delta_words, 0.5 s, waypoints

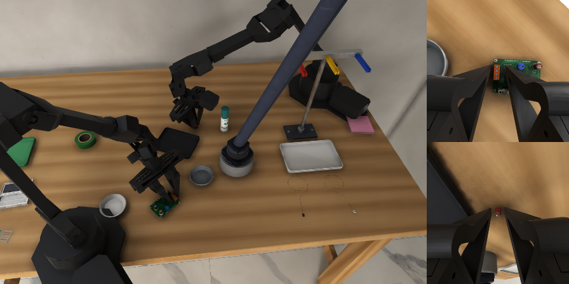R -54 709 684, 23 97 -8, 50 -5 86, 18. L -108 708 414, 36 88 -32, -68 1 -73, 22. Camera 726, 0 76 65, 100 -1 0

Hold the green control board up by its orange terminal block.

R left 2 down 1 near 1 tipaway 0 open 1 L right 0 close 1
